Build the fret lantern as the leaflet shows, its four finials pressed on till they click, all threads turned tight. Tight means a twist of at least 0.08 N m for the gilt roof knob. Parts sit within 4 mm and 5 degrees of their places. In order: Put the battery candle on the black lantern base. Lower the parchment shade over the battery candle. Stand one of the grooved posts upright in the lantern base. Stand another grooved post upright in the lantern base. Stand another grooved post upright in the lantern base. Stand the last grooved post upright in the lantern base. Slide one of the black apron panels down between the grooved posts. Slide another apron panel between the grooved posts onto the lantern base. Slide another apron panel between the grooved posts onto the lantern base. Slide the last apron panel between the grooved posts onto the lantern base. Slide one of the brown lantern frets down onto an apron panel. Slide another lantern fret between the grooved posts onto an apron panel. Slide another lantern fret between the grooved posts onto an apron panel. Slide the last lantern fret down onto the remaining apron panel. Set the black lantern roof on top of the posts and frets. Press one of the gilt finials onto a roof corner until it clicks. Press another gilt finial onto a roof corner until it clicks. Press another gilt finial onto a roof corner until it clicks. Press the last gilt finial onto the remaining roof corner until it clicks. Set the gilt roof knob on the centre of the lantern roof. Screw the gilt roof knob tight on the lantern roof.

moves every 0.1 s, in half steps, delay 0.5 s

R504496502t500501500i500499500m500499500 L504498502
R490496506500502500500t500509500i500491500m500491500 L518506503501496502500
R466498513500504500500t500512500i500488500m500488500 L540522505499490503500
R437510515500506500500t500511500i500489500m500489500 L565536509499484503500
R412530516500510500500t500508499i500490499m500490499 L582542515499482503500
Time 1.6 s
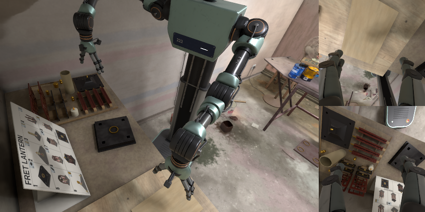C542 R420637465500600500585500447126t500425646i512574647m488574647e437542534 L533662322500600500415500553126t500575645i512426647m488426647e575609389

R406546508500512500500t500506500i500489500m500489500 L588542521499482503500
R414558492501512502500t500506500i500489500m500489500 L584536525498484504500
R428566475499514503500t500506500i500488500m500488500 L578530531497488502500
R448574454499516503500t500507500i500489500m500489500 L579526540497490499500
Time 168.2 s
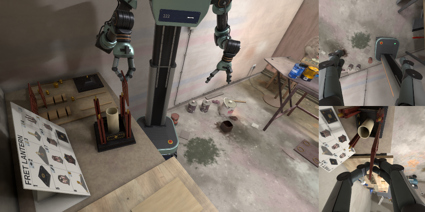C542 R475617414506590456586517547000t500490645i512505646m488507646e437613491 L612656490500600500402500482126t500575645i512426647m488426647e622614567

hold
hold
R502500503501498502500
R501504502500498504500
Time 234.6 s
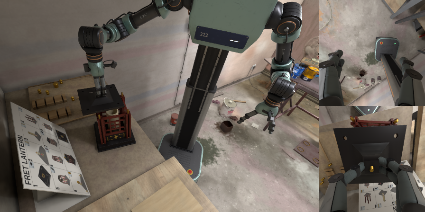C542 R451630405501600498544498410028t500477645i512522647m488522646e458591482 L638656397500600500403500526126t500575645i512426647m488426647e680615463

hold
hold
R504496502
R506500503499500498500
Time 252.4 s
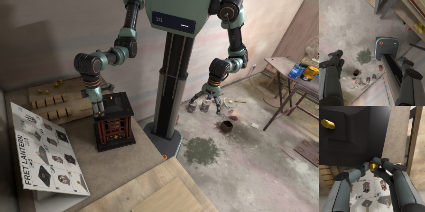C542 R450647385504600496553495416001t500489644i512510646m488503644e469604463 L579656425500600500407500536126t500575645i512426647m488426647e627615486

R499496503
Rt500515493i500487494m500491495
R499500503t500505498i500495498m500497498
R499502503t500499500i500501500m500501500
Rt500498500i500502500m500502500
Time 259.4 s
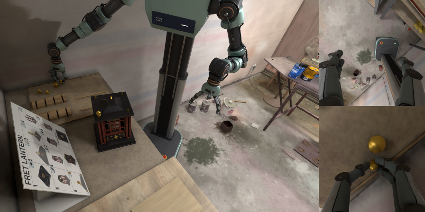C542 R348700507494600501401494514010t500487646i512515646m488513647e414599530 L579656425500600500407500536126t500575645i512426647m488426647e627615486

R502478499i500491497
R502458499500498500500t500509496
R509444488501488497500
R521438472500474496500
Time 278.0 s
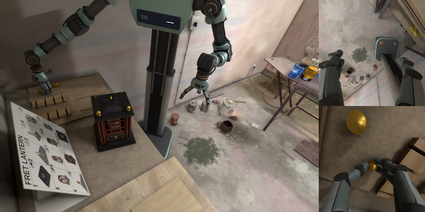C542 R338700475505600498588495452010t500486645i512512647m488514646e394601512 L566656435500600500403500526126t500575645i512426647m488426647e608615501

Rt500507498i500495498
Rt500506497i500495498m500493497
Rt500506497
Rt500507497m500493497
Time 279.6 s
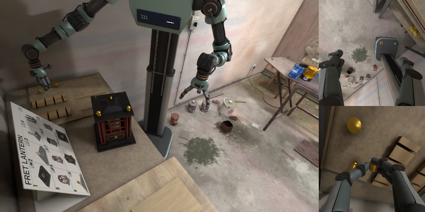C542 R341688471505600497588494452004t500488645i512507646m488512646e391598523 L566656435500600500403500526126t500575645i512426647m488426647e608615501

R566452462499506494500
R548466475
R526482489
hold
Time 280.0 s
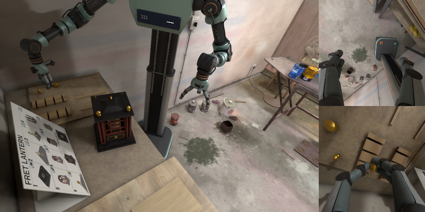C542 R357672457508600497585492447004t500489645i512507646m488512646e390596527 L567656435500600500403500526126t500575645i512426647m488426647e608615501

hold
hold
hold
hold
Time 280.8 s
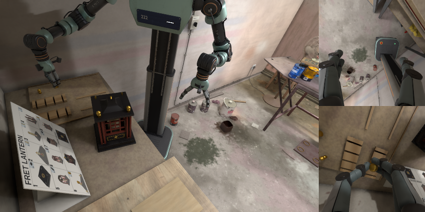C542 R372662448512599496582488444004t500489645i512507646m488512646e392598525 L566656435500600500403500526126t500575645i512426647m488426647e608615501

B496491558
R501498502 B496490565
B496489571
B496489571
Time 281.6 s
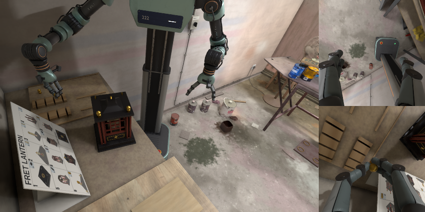C542 R386662423512599499592488462004t500489645i512507646m488512646e389598506 L578656450500600500400500505126t500575645i512426647m488426647e606615520

B499498515
hold
hold
hold
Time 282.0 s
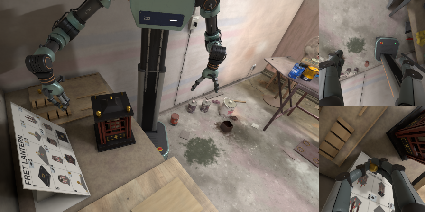C542 R402662403512599501597488480004t500489645i512507646m488512646e390598484 L586656465500600500401500487126t500575645i512426647m488426647e600615540

Rt500509496i500496499m500489495
hold
hold
R518484511498502501500
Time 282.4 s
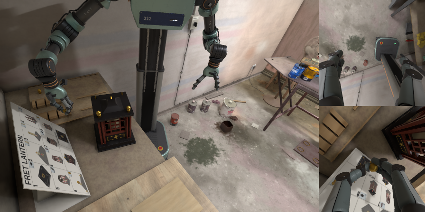C542 R406662399512599501598488484004t500489645i512507646m488512646e391598477 L588656469500600500401500483126t500575645i512426647m488426647e598615546

R537468520499504503500
R557450531499508503500
R571440540499510503500
R582434545500510504500
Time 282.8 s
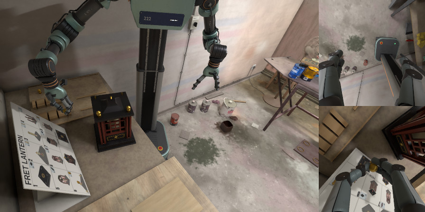C542 R406662399512599501598488484004t500489645i512507646m488512646e391598477 L588656469500600500401500483126t500575645i512426647m488426647e598615545

R583436544500510504500
R582442543498510504500
R573454539498510504500
R556476530501508502500
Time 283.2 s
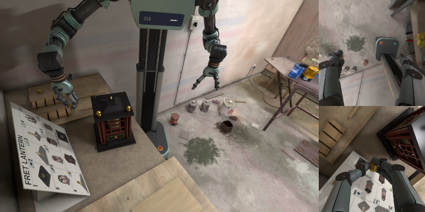C542 R414654404510599500597490480004t500489645i512507646m488512646e389596480 L588656469500600500401500483126t500575645i512426647m488426647e598615546

R537494520501506502500
R518502511
hold
hold
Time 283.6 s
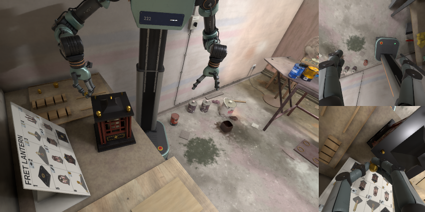C542 R432642413506600498596493473004t500489645i512507646m488512646e389597482 L588656469500600500401500483126t500575645i512426647m488426647e597615545

hold
hold
hold
hold
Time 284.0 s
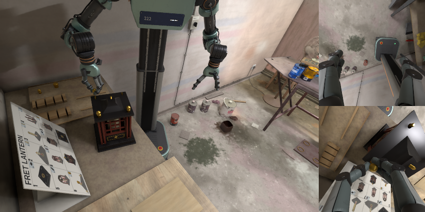C542 R438640416505600498595495469004t500489645i512507646m488512646e397605483 L588656469500600500401500483126t500575645i512426647m488426647e597615545

R502502503
R504508502
R503510501501500502500
R501510502
R499508503
R499508503
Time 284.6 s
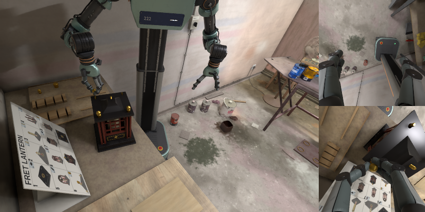C542 R438640416505600498595494469004t500489645i512507646m488512646e397605483 L588656469500600500401500483126t500575645i512426647m488426647e598615545

R499508503
R499510503
R501510502
R501508502
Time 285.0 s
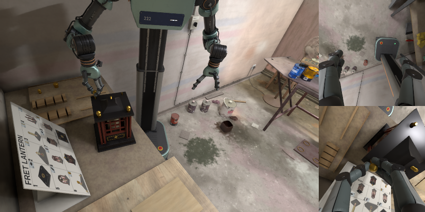C542 R439643416505600499595495469004t500489645i512507646m488512646e400608483 L588656469500600500401500483126t500575645i512426647m488426647e598615546

hold
hold
hold
R499500503
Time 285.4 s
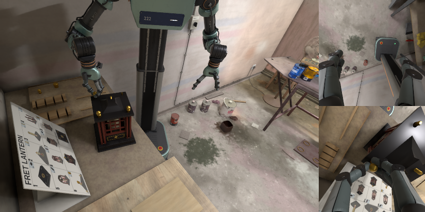C542 R438645416504600499595495469004t500489645i512507646m488512646e400609484 L588656469500600500401500483126t500575645i512426647m488426647e598615546

Rt500511495i500495498m500487494
R502506503t500518491i500489495m500482491
R501510502t500520489i500487494m500480490
R499514503i500488495
R499516503i500491496
R499516503i500497499m500479490
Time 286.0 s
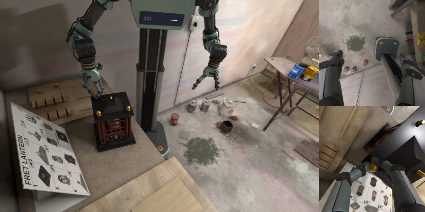C542 R438646416504600498595495469003t500489645i512507646m488512646e401609485 L588656469500600500401500483126t500575645i512426647m488426647e598615545

R498518501t500519490i500493496m500483494
hold
R498520501
Rt500518491m500484494
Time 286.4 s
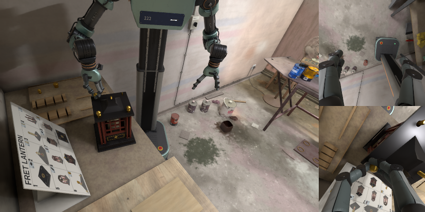C542 R439647416504600498595495469000t500490644i512499643m488512645e402610485 L588656469500600500401500483126t500575645i512426647m488426647e597615545

Rt500514494i500497498m500487496
Rt500511496i500499500m500489497
hold
R499500498500500500500
R499490498500500500500t500512495i500498499m500485495
R501494502502500499500t500513494i500497498m500483494
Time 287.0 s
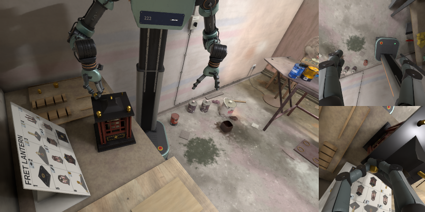C542 R439647416504600497595495470000t500491643i512499643m488513645e402610485 L588656469500600500401500483126t500575645i512426647m488426647e597615546

R501488506t500514493i500496498m500482493
R501482506502500499500i500496498m500481493
R500484504t500515492i500495497
Rt500516492m500480492
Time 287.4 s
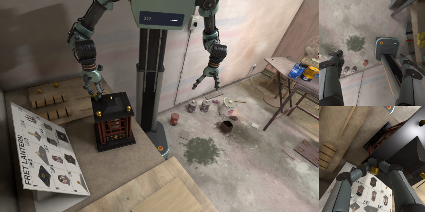C542 R438648415504600497595495470000t500491644i512499643m488516647e402610486 L588656469500600500401500483126t500575645i512426647m488426647e598615546

hold
R501494502t500518491i500494497m500478491
hold
Rt500519489i500492496m500477490
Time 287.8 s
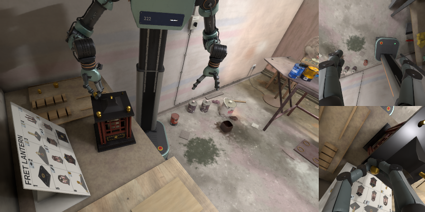C542 R439646416505600499595495469000t500491644i512499643m488516647e401609485 L588656469500600500401500483126t500575645i512426647m488426647e598615545

R501496502t500514492i500494497m500482493
R501500502t500505498i500498499m500494498
R499504503t500499500i500501500m500501500
Rt500498500i500503500m500502500
Rt500497500i500504500m500503500
Rt500496499i500505500m500504499
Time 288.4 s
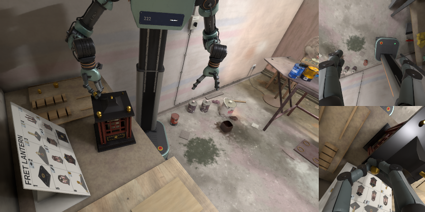C542 R439646416505600499595495469000t500492644i512498642m488516648e401609485 L588656469500600500401500483126t500575645i512426647m488426647e598615546

R501496502t500489500i500518503m500508499
Ri500522504m500505499
Ri500521503m500500499
R499496503t500497501i500509502
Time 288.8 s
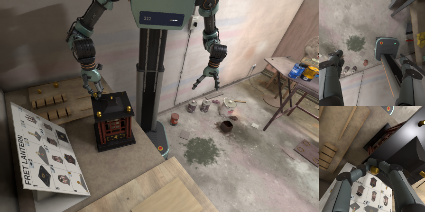C542 R438647416505600499595495469002t500490645i512499643m488518648e401609485 L588656469500600500401500483126t500575645i512426647m488426647e598615545

R499492503i500501501
R499476503
R501460502t500495500i500503500m500504500
R499450494497506499500
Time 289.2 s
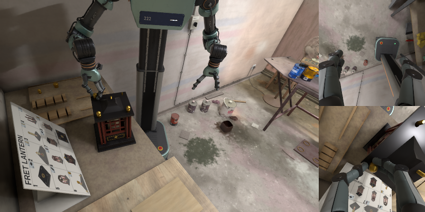C542 R439646416505600499595495469021t500481645i512514645m488524647e401609485 L588656469500600500401500483126t500575645i512426647m488426647e598615545

R496452481496516498500
R490472459492532493500
R484498436488550491500
R480526417484564488500
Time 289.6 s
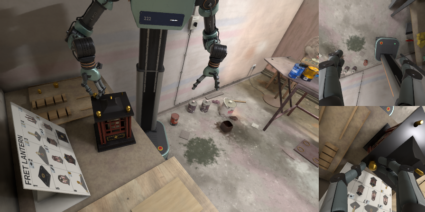C542 R438644416505600499595495469027t500478646i512522647m488522646e400608484 L588656469500600500401500483126t500575645i512426647m488426647e598615545

R481548412483568487500
R481572416484564488500
R485586430486554492500
R491588452488538495500
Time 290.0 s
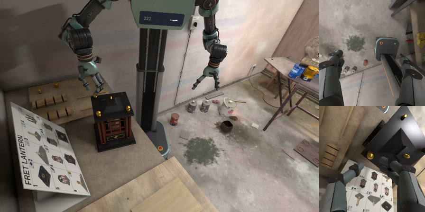C542 R438636411507600495590492458036t500473645i512526647m488526646e395603479 L588656469500600500401500483126t500575645i512426647m488426647e598615545

R494580473492522498500
R497562490495510499500
R499540498
R499518503
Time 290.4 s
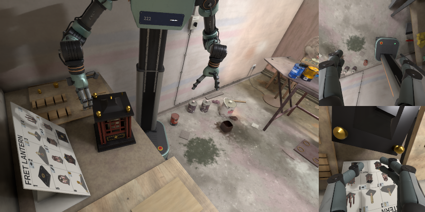C542 R433645392510598480560479423036t500473645i512526647m488526646e402608476 L588656469500600500401500483126t500575645i512426647m488426647e598615546

hold
hold
R501498502
hold
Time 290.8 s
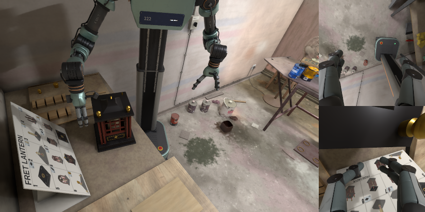C542 R432662384508596473543473414036t500473645i512526647m488526646e411614477 L588656469500600500401500483126t500575645i512426647m488426647e598615546

hold
R499498503
hold
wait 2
B500500497
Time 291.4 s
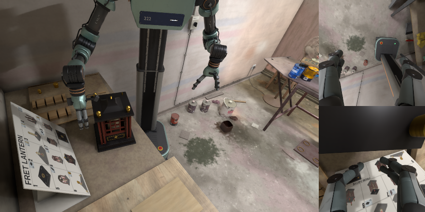C542 R432665384508596473543472414036t500473645i512526647m488526646e412615478 L588656469500600500401500483126t500575645i512426647m488426647e598615546

B500500487
B500500472
B500500458
R497500502 B500501447
B500501437
R499498503 B500501429
B500500426
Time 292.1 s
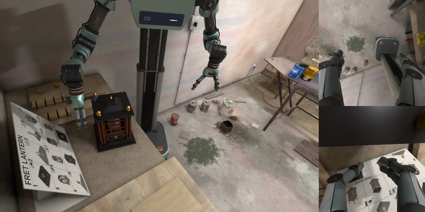C542 R428665386507596473541472413036t500473645i512526647m488526646e411615479 L586656466500600500401500485126t500575645i512426647m488426647e598615544

B500500427
B500500430
B500501434
B500501443
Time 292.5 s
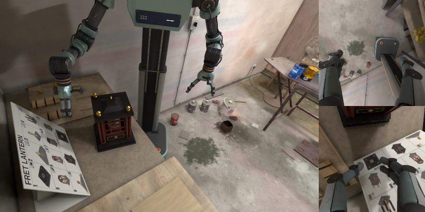C542 R407665401502596472526472408036t500473645i512526647m488526646e406615494 L576656454500600500400500502126t500575645i512426647m488426647e600615530

B500501454
B500500467
B500500481
hold
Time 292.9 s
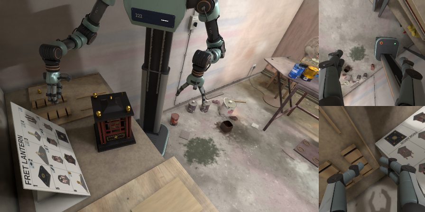C542 R383665425497596472506472404036t500473645i512526647m488526646e402615517 L560656440500600500403500524126t500575645i512426647m488426647e600615509

hold
hold
hold
hold
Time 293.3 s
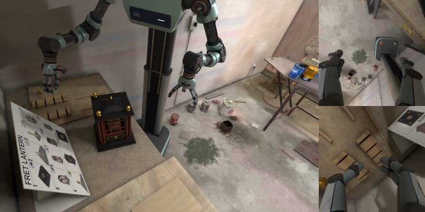C542 R372665442493596472494472404036t500473645i512526647m488526646e402615532 L549656434500600500407500536126t500575645i512426647m488426647e597615496

hold
R475502493502508499500
R446508483502516496500
R414514476504526495500
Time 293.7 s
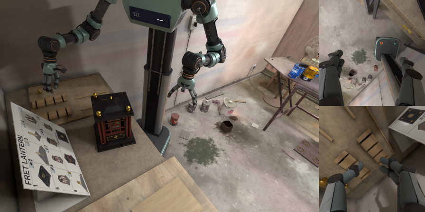C542 R372665442493596473493472404036t500473645i512526647m488526646e403615533 L549656434500600500407500536126t500575645i512426647m488426647e597615495

R396520479506534494500
R388524493508540493500
R390528510508544493500
R398532540508550493500
R408536569509556492500
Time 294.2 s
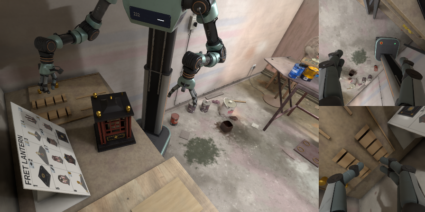C542 R366666440493596474488473404036t500473645i512526647m488526646e401614528 L549656434500600500407500536126t500575645i512426647m488426647e597615495

R432538595509552492500
R454538612510550494500
R479538616509542495500
R493536608506534494500
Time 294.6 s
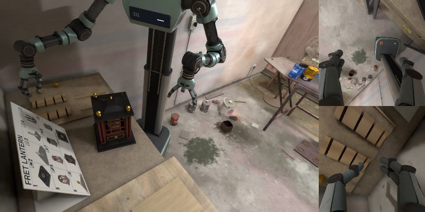C542 R343672438492598482460480411036t500473645i512526647m488526646e394608513 L549656434500600500407500536126t500575645i512426647m488426647e597615495

R501532585504524495500
R504526555503514498500
R504516528502508499500
hold
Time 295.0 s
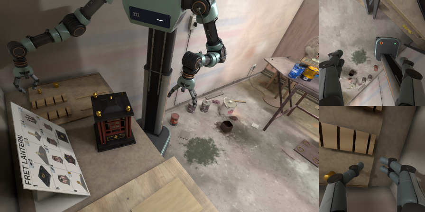C542 R327680456493599492428489432036t500473645i512526647m488526646e388602514 L549656434500600500407500536126t500575645i512426647m488426647e597614495

hold
hold
hold
hold
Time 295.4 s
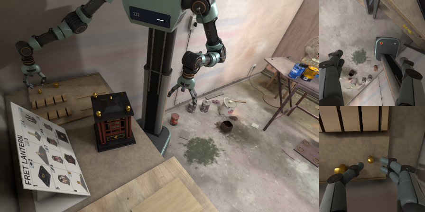C542 R326688475495600496416494446036t500473645i512526647m488526646e387603524 L549656434500600500407500536126t500575645i512426647m488426647e597615495

R501514502
R501528502501500502500
R502534499
R503534501t500504500i500496500m500496500
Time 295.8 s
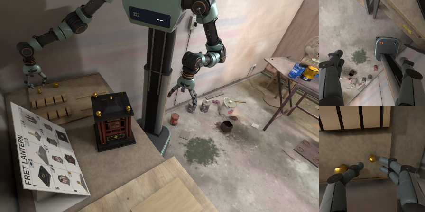C542 R327689475495600497415495447036t500473645i512526647m488526646e387603525 L549656434500600500407500536126t500575645i512426647m488426647e597615495

R503532501t500505500i500495500m500495500
R503526501t500505500i500495500
R501514502t500505500i500495500m500495500
Rt500505500i500495500m500495500
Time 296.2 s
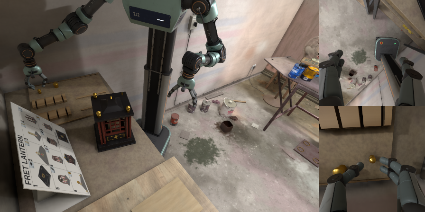C542 R326692476495600497415494447036t500473645i512526647m488526646e388603522 L549656434500600500407500536126t500575645i512426647m488426647e597615495

Rt500505500i500495500m500495500
R504498502t500505500i500495500m500495500
Rt500505500i500495500m500495500
Rt500505500i500495500m500495500
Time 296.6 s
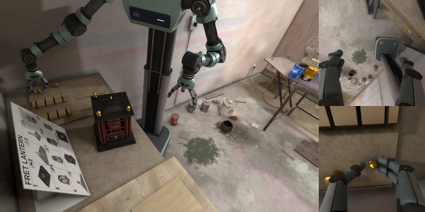C542 R327699475495600497415494447028t500477645i512522647m488522646e389603515 L549656434500600500407500536126t500575645i512426647m488426647e597615495

Rt500505500i500495500m500495500
Rt500505500i500495500m500495500
Rt500499500i500499500m500498500
Rt500504498i500497498m500497498
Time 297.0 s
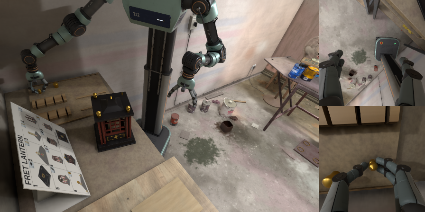C542 R326700475495600497415494447017t500483645i512516647m488517646e389603514 L549656434500600500407500536126t500575645i512426647m488426647e597615495

Rt500508496i500494497m500495497
Rt500512495i500492497m500493497
R500494500
R501474502m500492497
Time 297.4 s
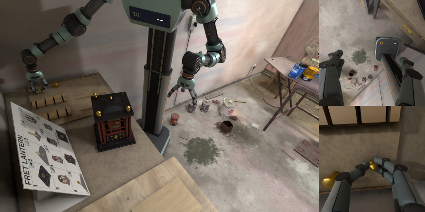C542 R327700476495600497415494447008t500487646i512512647m488512647e389603514 L549656434500600500407500536126t500575645i512426647m488426647e597615495

R504452502500496500500i500493497
R510430506505486497500
R520416507513472490500
R530406508521454484500
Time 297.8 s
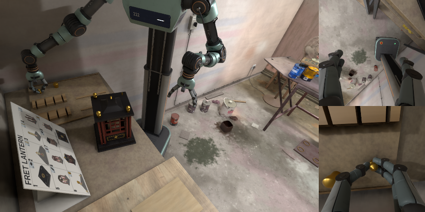C542 R326700476495600497415494447004t500489645i512509646m488511646e389603514 L549656434500600500407500536126t500575645i512426647m488426647e597615495

R536404507527442480500
R536412507529440479500
R532424507526448481500
R527444507519460485500
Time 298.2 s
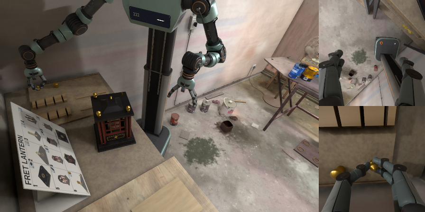C542 R327691476496600499418496444003t500490645i512510646m488510646e388603523 L549656434500600500407500536126t500575645i512426647m488426647e597615495

R519462505512472489500
R510480506508486493500
hold
hold
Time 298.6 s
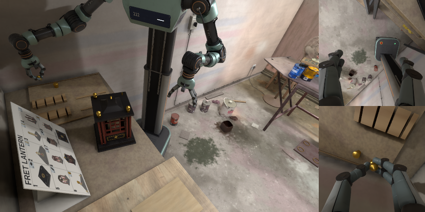C542 R334672478505598517445517418003t500490645i512510646m488510646e385601524 L549656434500600500407500536126t500575645i512426647m488426647e597615495

hold
hold
R503498501
R504498500
